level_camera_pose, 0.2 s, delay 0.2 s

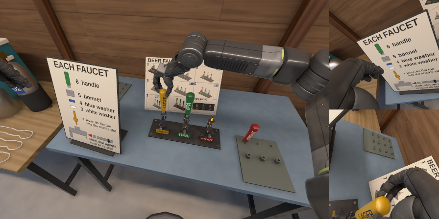R -3 360 454, 1 100 0, -68 1 73, 25, tips 15 28 124, 24 68 125, 6 68 125, -10 41 57, -21 40 52. L -323 196 221, 0 100 0, 16 0 -99, 96, tips 15 12 123, 21 -106 124, 4 -106 125, -13 -107 122, -28 -104 102. Base. Head -9 45. Camera 619, 0 71 70, 100 0 0
R499590363501600500432501573025t500500500i500500500m500500500r500500500l500500500 L419549305500600500516500401096t500500500i500500500m500500500r500500500l500500500 B500500500 E500500

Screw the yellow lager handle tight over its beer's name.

R499590363500600500512500599010t503523492i498488497m500489496r499502499l500501499
